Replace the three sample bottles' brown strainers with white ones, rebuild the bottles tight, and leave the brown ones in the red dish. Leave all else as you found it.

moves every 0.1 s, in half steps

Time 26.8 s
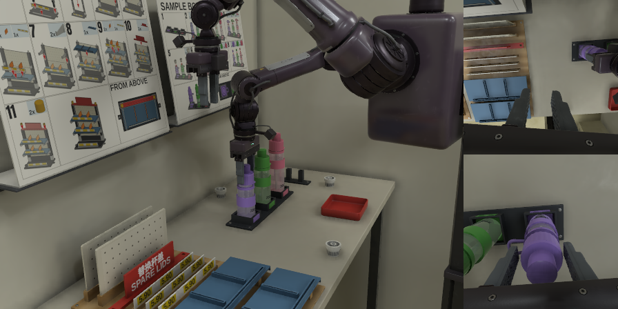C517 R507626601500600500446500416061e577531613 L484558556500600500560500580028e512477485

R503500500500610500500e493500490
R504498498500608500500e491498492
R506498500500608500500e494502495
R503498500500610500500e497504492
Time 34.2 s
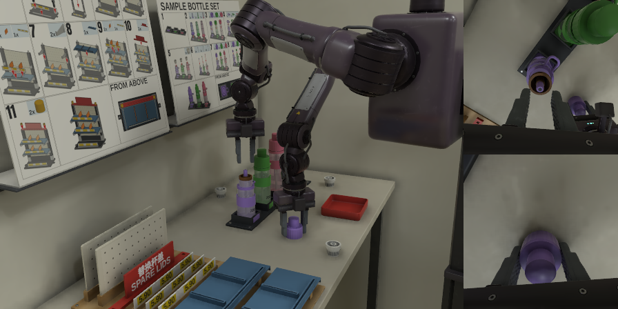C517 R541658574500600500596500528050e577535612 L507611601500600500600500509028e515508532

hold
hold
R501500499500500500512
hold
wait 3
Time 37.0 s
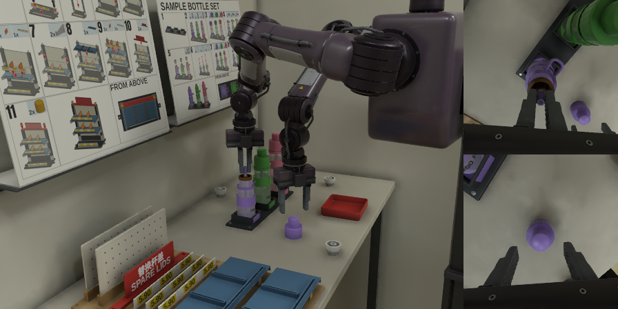C517 R541640574500600500596500528062e579523616 L507618601500600500600500509011e514515533

L503438497
L503426497
L503420497
L503420497
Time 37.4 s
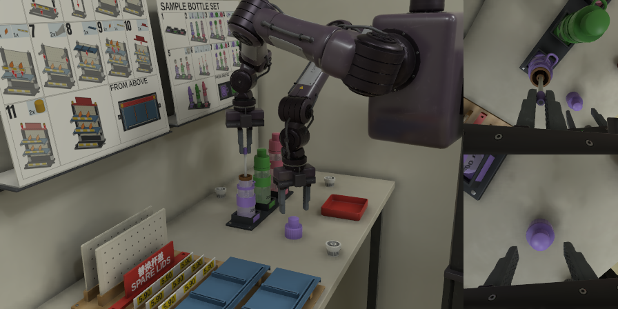C517 R541640574500600500596500528062e579523616 L507601601500600500600500509011e513506530

L503420497e514458494
L503428497e517460497
L503440497
L503460497
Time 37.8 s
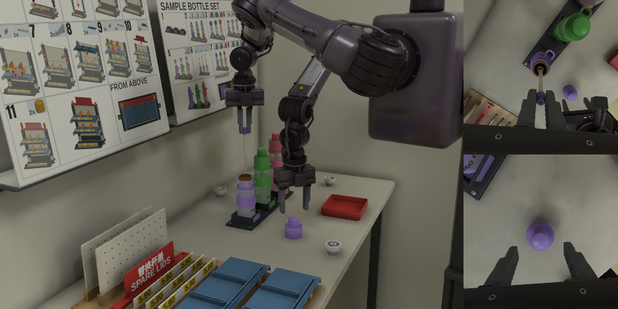C517 R541640574500600500596500528062e579523616 L507587601500600500600500509011e516497528

L501482499
L501496499
hold
hold
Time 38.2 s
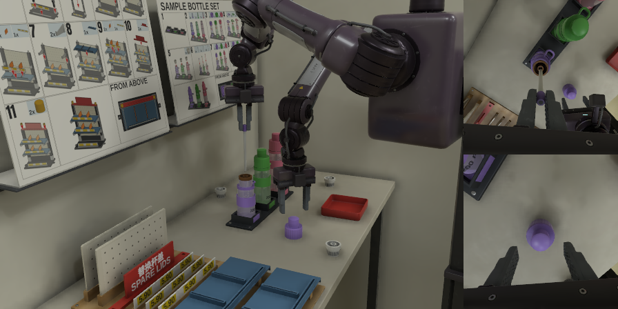C517 R541640574500600500596500528062e579523616 L507586601500600500600500509011e516496528

L500480492500502500500
L495462485500506500500
L483468462501510501500
L473484439500514500500
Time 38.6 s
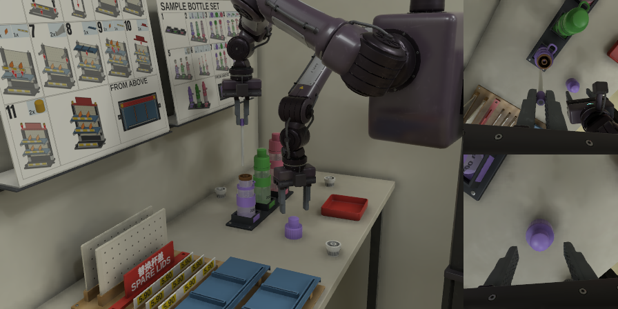C517 R541640574500600500596500528062e579523616 L504580595500600500600500503011e515493523

L464498422500516500500
L458508416500516500500e468488434
L458510414500516500500
R499496501 L459508415500516500500
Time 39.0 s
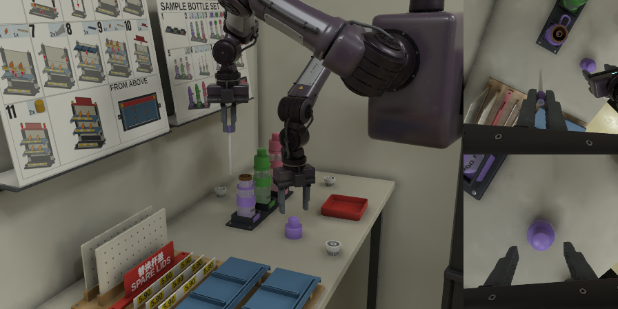C517 R541640574500600500596500528062e579523616 L496582580500600501600500492011e507490507

R482480513 L462510415500516500500
R463462528501502501500 L462508420499516501500
R445446541501504501500 L470508436497512500500
R435438551500506500500 L480504454499508499500e488512466
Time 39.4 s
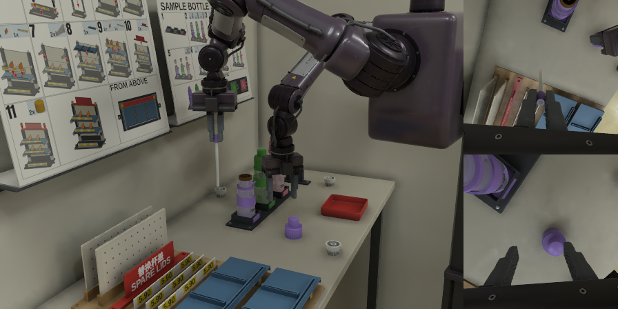C517 R531631581500600501597500526062e580518616 L487584562500600500598500481011e503490492

R431436556500508500500 L492502476500506500500e490514482
R431438559500508500500 L500500492499502501500
R432442560500508500500
R435446560500508500500
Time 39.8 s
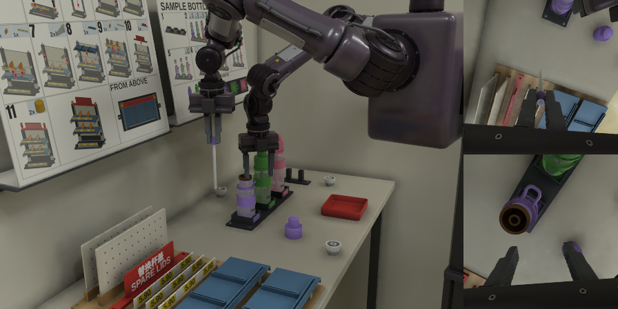C517 R515618594500600500598500520062e579512613 L486584560500600500598500479011e502491489

R443454551499508501500
R459466538501506501500
R481482520501504501500
R497494506
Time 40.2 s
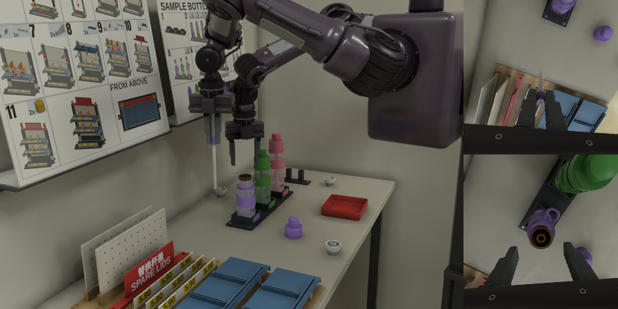C517 R507612600500600500599500516062e576511609 L486584560500600500598500479011e502491489

hold
hold
hold
hold
R506500500 L503498503
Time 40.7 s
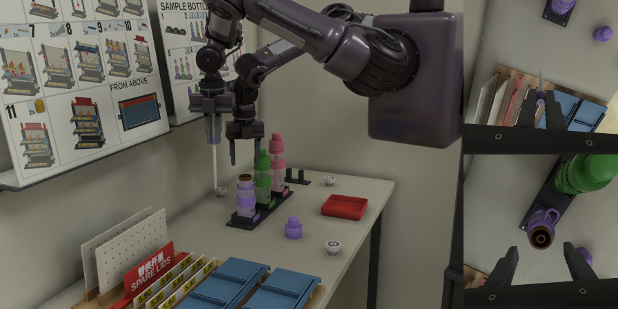C517 R507612601500600500599500516062e576511609 L486584560500600500598500479011e502491489

hold
hold
L506498500
hold
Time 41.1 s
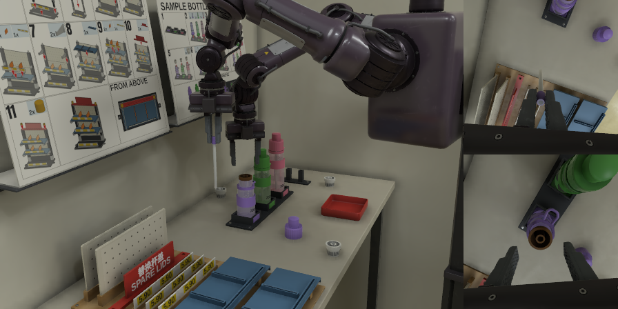C517 R507613601500600500599500516062e577511610 L486584560500600500598500479011e502491490

R504502501
R504524501
R504548501
R503550500
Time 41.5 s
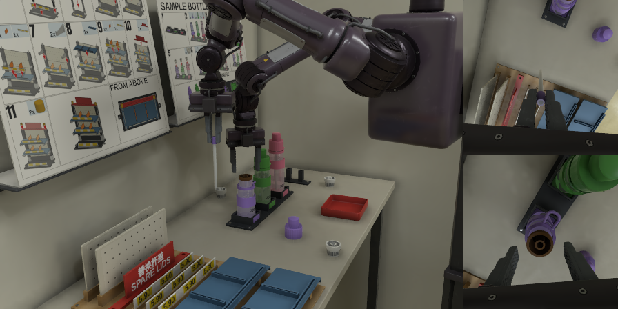C517 R507618601500600500599500516062e576514609 L486584560500600500598500479011e502491490

R501538501
R503520500
hold
hold
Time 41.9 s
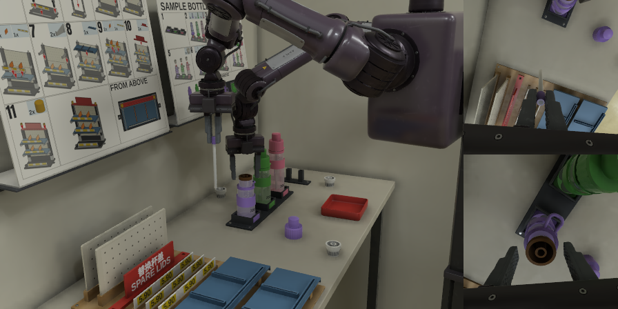C517 R507624601500600500599500516062e575518609 L486584560500600500598500479011e502491490

R506498500
hold
R504498501500500500474
hold
hold
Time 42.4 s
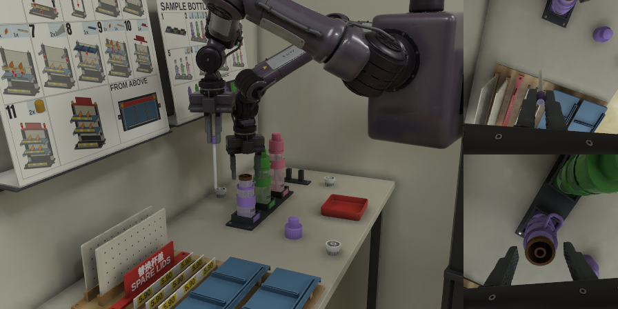C517 R507624601500600500599500516056e575518609 L486584560500600500598500479011e502491490

hold
hold
hold
R503486500
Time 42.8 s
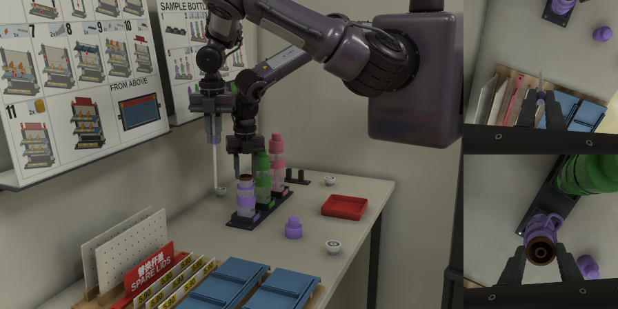C517 R507624601500600500599500516040e575518609 L486584560500600500598500479011e502491490

R503464500
R510450501
R523450502500502500500
R547468506500506500500
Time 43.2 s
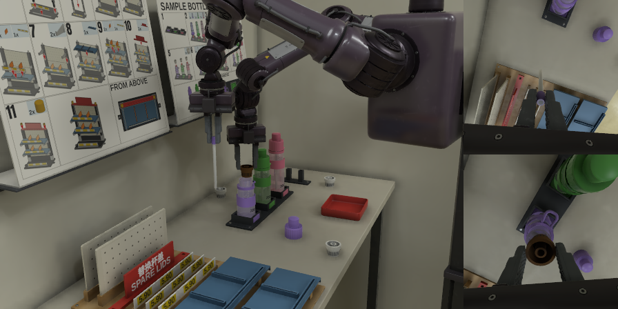C517 R509615601500600500599500515040e577512611 L486584560500600500598500479011e502491490

R577498512500508500500
R598524516499508499500
R604536515499508499500
R605540514500510500500
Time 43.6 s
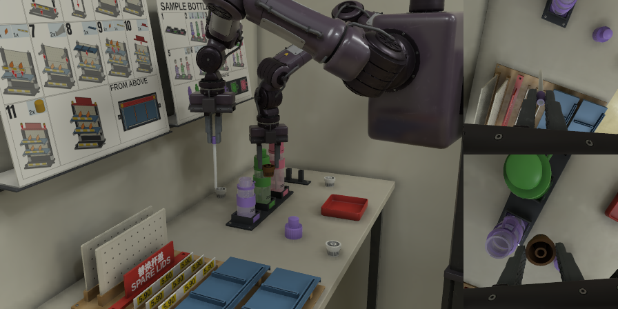C517 R528618604500600500600500509040e589510624 L486584560500600500598500479011e502491490

R605540514500510500500
R605540514500510500500
R604540513500510500500
R604540513499510499500
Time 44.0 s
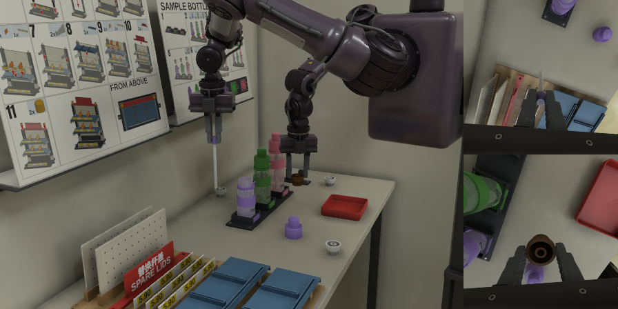C517 R550627607499600500600501501040e603512635 L486584560500600500598500479011e502491490

R604540515499510499500e575542540
R602542514500512500500e596562544
R604542515500512500500e607568535
R594536514501510499500e591548520
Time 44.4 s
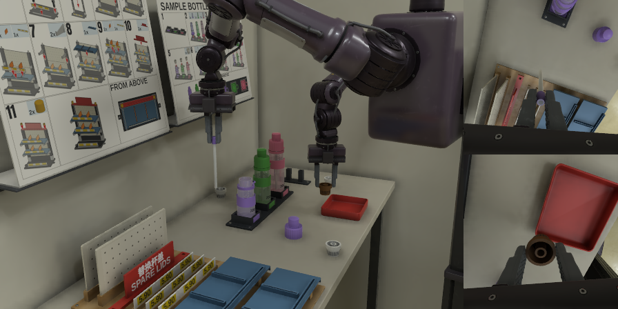C517 R573637611500600500600500493040e624524643 L486584560500600500598500479011e502492490

R577528509501508499500e567530511
R548518504500506500500e543514504
R521508501e518506501
Re503504500
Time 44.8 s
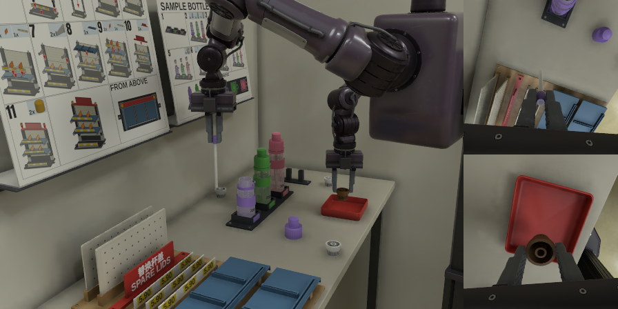C517 R584641613500600500599500488040e635528645 L487584560500600500598500479011e502491490

hold
hold
R501516496
R501534493
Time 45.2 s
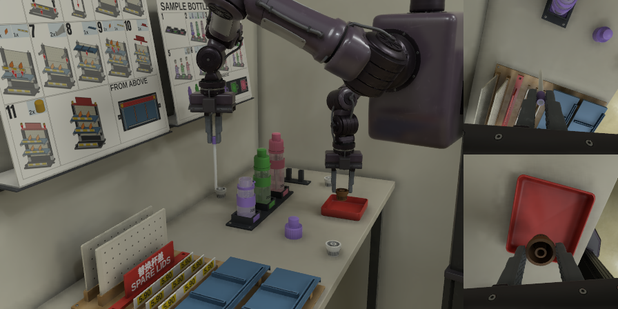C517 R584642613500600500599500488040e635529645 L486584560500600500598500479011e502491490

R501542493
R501540496
R501532499
R500520500
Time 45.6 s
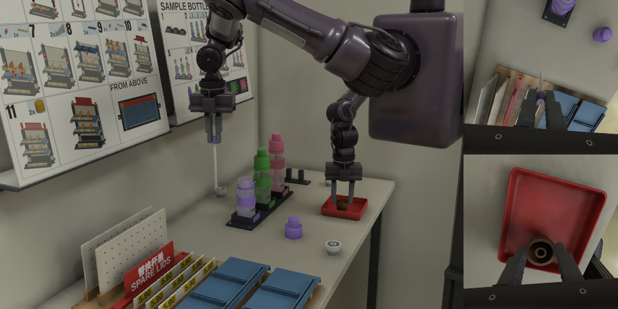C517 R584651612500600500599500488040e631534644 L486584560500600500598500479011e502491490

R501508499
hold
hold
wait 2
R500498497
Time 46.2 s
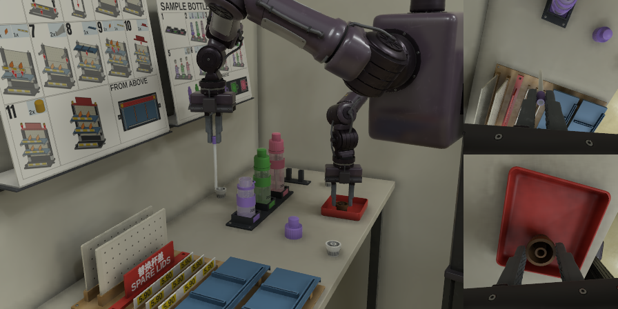C517 R584652612500600500599500488040e631534644 L486584560500600500598500479011e502491490

R497498497
hold
hold
hold
R501498499501500501511
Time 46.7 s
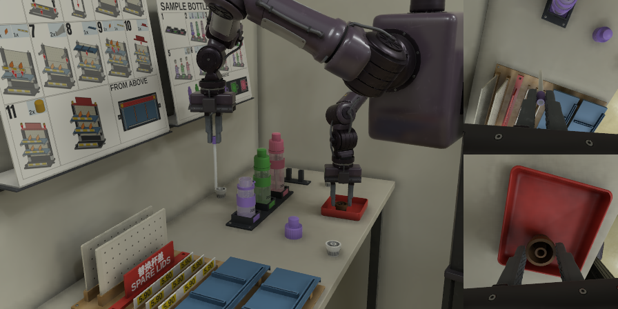C517 R583652612500600500599500488040e631534644 L486584560500600500598500479011e502491490

hold
R503498497500500500500
hold
R501490499
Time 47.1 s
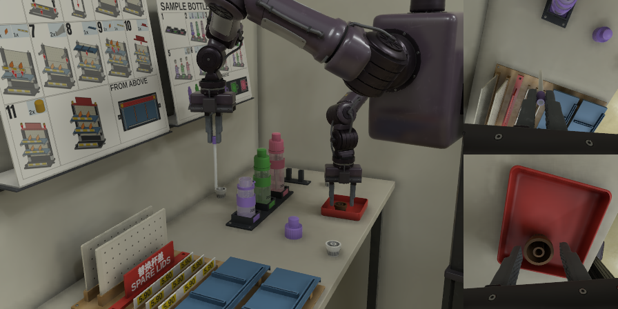C517 R583652612500600500599500488051e631534644 L486584560500600500598500479011e502491490

R500470497
R497456486
R492456462
R483464437
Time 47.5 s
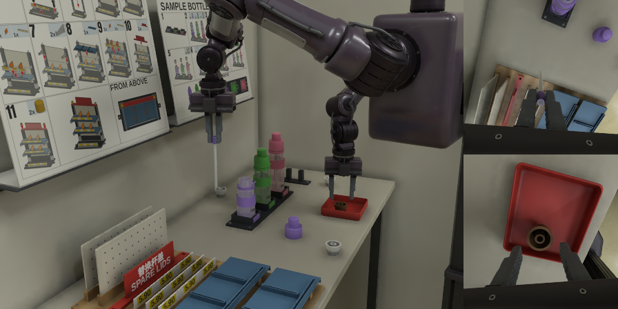C517 R582645608499600500599501488051e631531644 L487584560500600500598500479011e502491490

R475476416
R470488403e409514480
R469494399e397514469
R470496400e400518460
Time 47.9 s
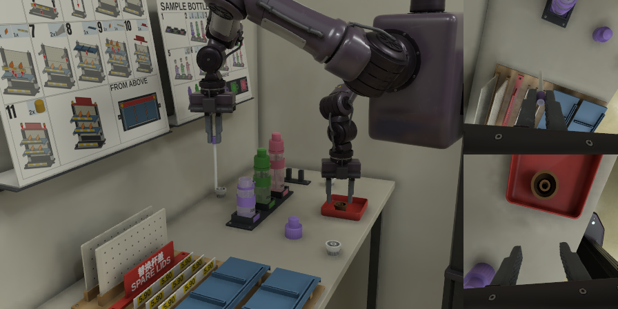C517 R577641591500600500599500488051e613534640 L486584560500600500598500479011e502491490

R473496400e408526455
R473496400
R473498400
R472498402
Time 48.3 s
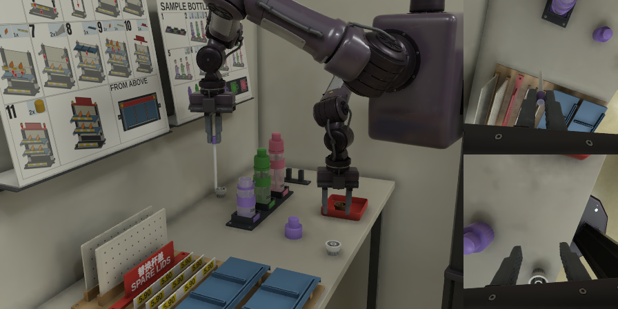C517 R570641569500600500599500488051e593539628 L486584560500600500598500479011e502491490

R472498402
R478500410
R484502430
R490502452
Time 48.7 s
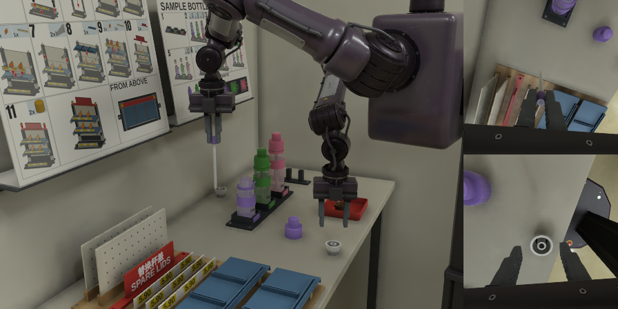C517 R564641547500600500599500488051e579545613 L486584560500600500598500479011e502491490

R497500480
R503498497
hold
hold
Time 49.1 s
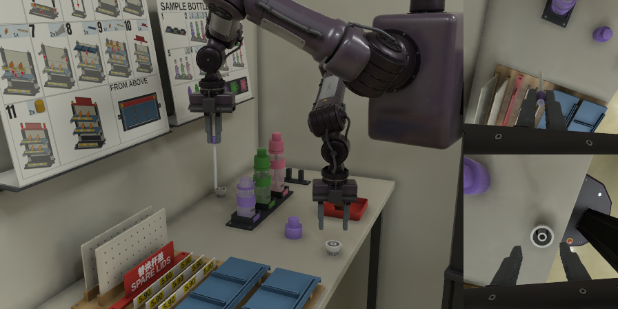C517 R563641545500600500599500488051e578545611 L486584560500600500598500479011e502491490

hold
hold
R504500501
hold
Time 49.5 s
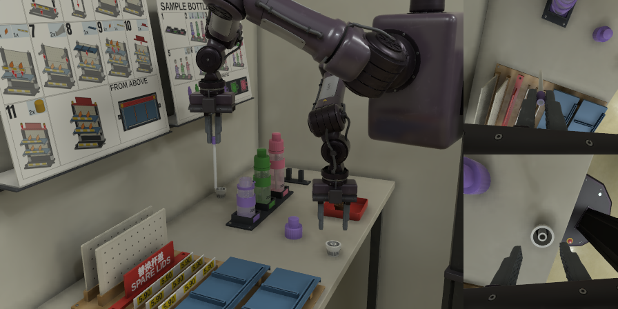C517 R563641545500600500599500488051e578545611 L486584560500600500598500479011e502491490

hold
R503500500
R503500500
R503502500
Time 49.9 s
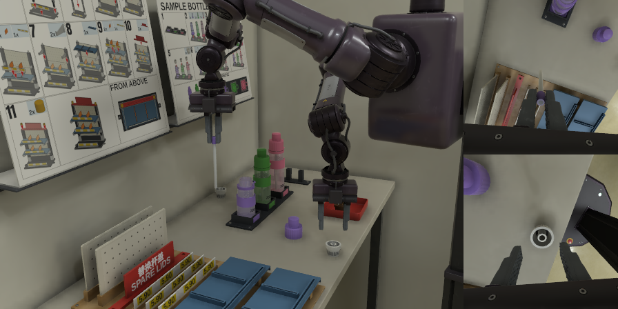C517 R563641545500600500599500488051e578545611 L486584560500600500598500479011e502491490

R504514501
R506532500
R506542500
R503544500
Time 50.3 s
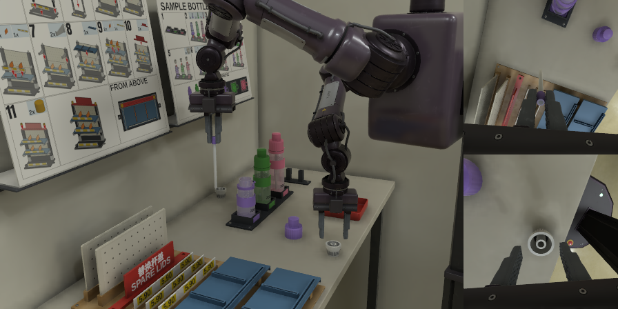C517 R564649545500600500599500488051e579549610 L486584560500600500598500479011e502491490

R503538500
R503528500
R503514500
hold
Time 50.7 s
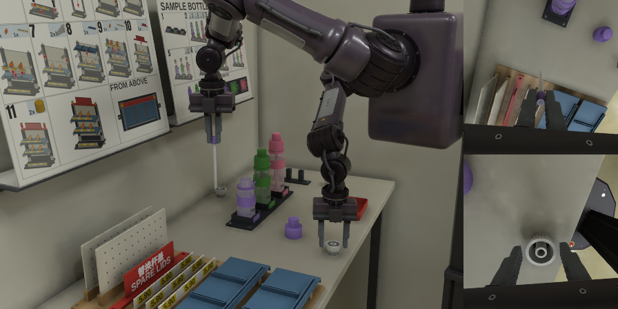C517 R564654545500600500599500488051e579552609 L486584560500600500598500479011e502491490

hold
hold
R503498500500500500485
hold
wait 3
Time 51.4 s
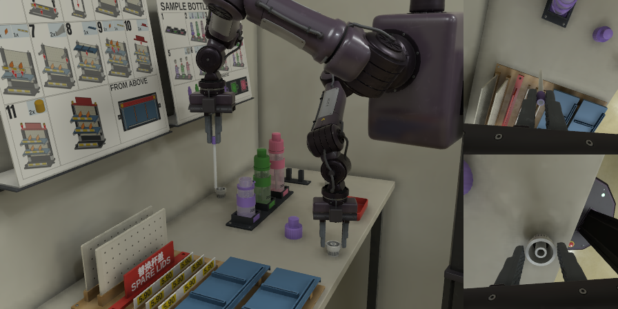C517 R564654545500600500599500488040e579552609 L486584560500600500598500479011e502491490

hold
R501488501
R497466503500500500496
R485448516
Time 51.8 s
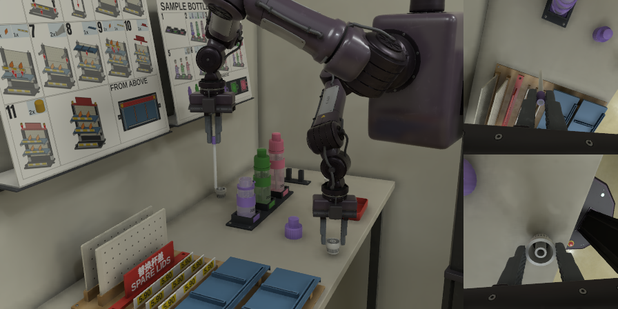C517 R563651545500600500599500489040e579550610 L486584560500600500598500479011e502491490

R467438535
R452436554
R444440560
R438446563
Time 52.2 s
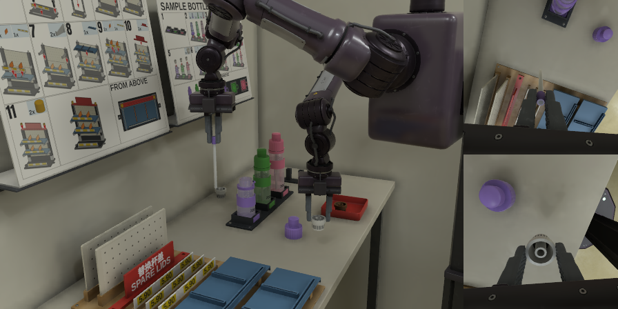C517 R555639554500600500599500488040e581539617 L486584560500600500598500479011e502491490

R437450564
R435450566
R438452565
R437454564e500446503
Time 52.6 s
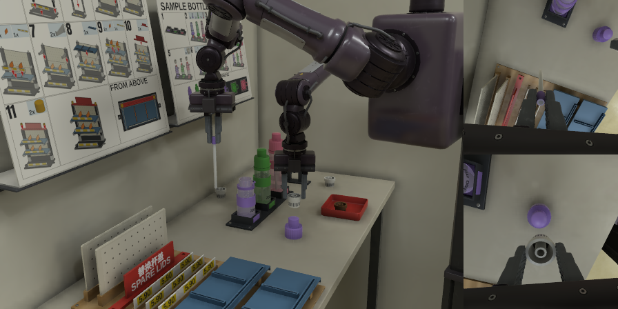C517 R539626570500600500599500489040e583531621 L486584560500600500598500479011e502491490

R434456567e496442496
R433458568
R435464568e490470485
R434468570e485466478
